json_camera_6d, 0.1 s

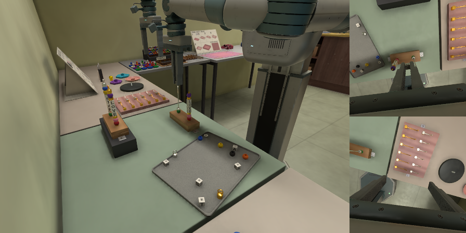R -112 -328 923, 4 88 47, -62 -35 70, 128. L 12 -140 707, 4 88 48, -50 -39 77, 14. Base. Camera 400, -4 -88 -47
{"right": {"position": [-0.112, -0.328, 0.923], "rotation": [-0.782, 0.324, -0.532, -0.622, -0.349, 0.701], "gripper": 0.128}, "left": {"position": [0.012, -0.140, 0.707], "rotation": [-0.866, 0.268, -0.422, -0.498, -0.394, 0.772], "gripper": 0.014}, "base": [0.000, 0.000, 0.000]}

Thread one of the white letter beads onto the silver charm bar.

{"right": {"position": [-0.112, -0.327, 0.922], "rotation": [-0.782, 0.324, -0.532, -0.622, -0.348, 0.702], "gripper": 0.128}, "left": {"position": [0.011, -0.151, 0.735], "rotation": [-0.865, 0.271, -0.422, -0.500, -0.397, 0.770], "gripper": 0.010}, "base": [0.000, 0.000, 0.000]}
